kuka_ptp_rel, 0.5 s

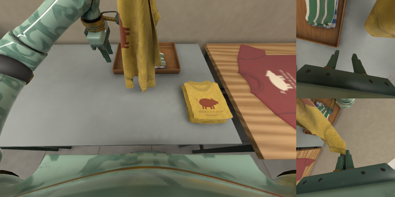R joints 139 5 -68 88 123 -140 -6, 491 16 1342, 84 -1 -54, 38 72 58, 3. L joints 87 31 -59 92 128 -142 19, 562 177 979, 10 -1 -100, -100 0 -10, 41. Torso joints 254. Base. Head 0 60. Camera 169 0 1271, 50 0 -87, 0 -100 0

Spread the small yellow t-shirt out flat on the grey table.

R: GRIP(1.6)
